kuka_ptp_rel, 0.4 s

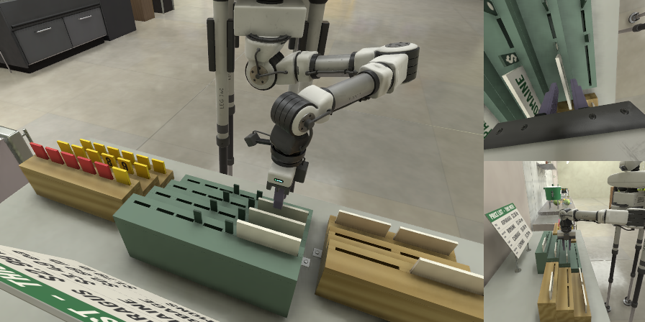R joints -66 104 85 119 75 87 55, 656 35 138, 0 -1 -100, -95 31 0, 25. Torso joints 648. Base. Camera 1110 -39 623, -77 -3 -64, -5 100 1

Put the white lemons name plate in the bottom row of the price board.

PTP_REL {A1 -7.53, A2 -0.48, A3 -1.93, A4 -5.22, A5 -0.53, A6 3.37, A7 12.07}
